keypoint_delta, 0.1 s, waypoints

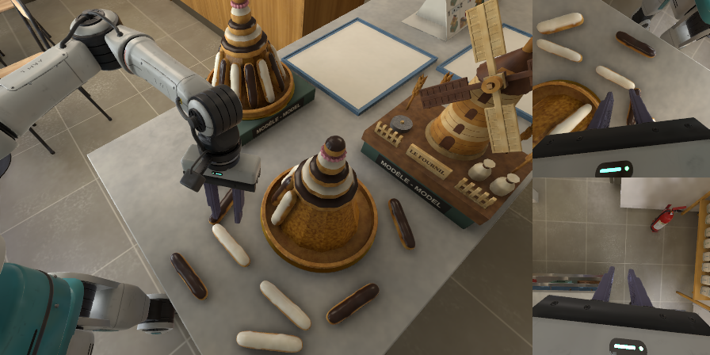R 9 293 -359, 14 97 -21, -84 0 -55, 32. L -108 529 245, -9 98 -17, -98 -5 21, 37. Base. Camera 608, -4 84 53, 100 5 0

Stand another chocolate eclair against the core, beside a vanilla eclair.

R500500500 L495504467480493526448492469 B500500500
